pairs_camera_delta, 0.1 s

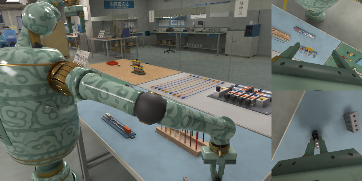R 306 325 748, 6 94 32, -99 3 10, 16. L -315 -322 1056, 6 94 34, -75 -18 63, 110. Base. Camera 1405, -6 -94 -34

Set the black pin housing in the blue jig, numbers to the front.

R: position x=-1 y=-9 z=-3 rotation rx=-0.1 ry=-0.9 rz=-0.3 grip=-16 | L: position x=+0 y=+0 z=+0 | base forward=+0 left=+0 turn_left=+0.0
